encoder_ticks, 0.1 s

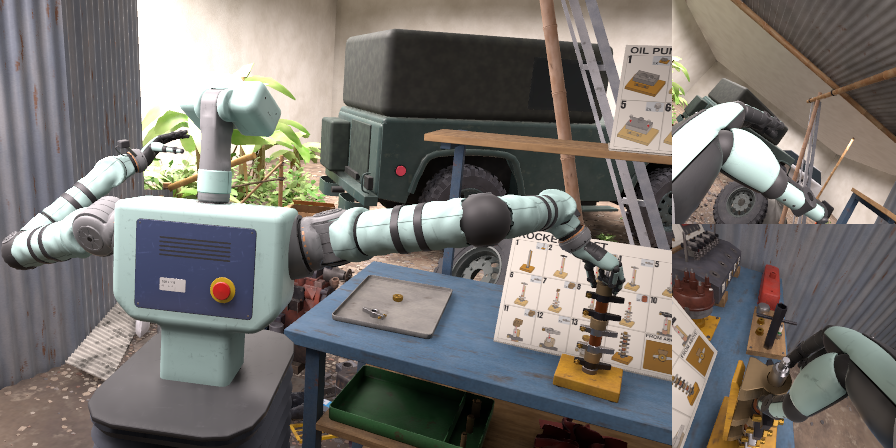R joints 92 136 -101 90 -140 86 -87, 202 -799 228, 33 -27 -91, -64 -77 -1, 19, tips 14 17 104, 13 59 105, 5 38 53. L joints 24 65 12 119 108 -19 63, 482 253 430, 22 -97 15, -89 -26 -37, 81, tips 13 10 103, 18 -89 104, 3 -89 105. Torso joints 239. Base. Camera -983 -384 633, 96 13 -26, 15 -99 5
3099,3591,904,3066,455,3021,1061,19,14,17,104,13,59,105,5,38,53,2321,2786,2181,3405,3278,1830,2761,81,13,10,103,18,-89,104,3,-89,105,239,0,0,2048

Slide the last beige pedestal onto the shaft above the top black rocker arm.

3092,3592,921,3064,457,3031,1048,27,13,10,104,13,66,105,5,37,56,2321,2786,2182,3405,3278,1830,2760,81,13,10,103,18,-89,104,3,-89,105,239,0,0,2048
